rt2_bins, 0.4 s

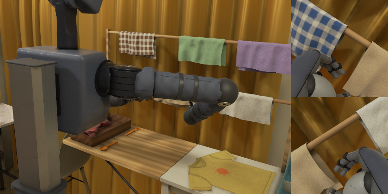R 645 -297 244, 74 62 -25, 67 -71 22, 34, tips 15 23 125, 24 71 125, 6 71 125, -10 40 66, -22 39 60. L 675 -20 237, 58 -77 -25, -81 -54 -23, 34, tips 15 -22 124, 23 -71 125, 6 -71 125, -10 -40 66, -21 -39 60. Base. Camera -715 -689 680, 86 43 -28, 46 -89 4

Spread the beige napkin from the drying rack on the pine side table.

0 135 128 128 128 128 128 165 128 128 128 128 128 128 128 128 128 128 128 128 128 128 128 134 125 128 128 128 128 165 128 128 128 128 128 128 128 128 128 128 128 128 128 128 128 128 128 128
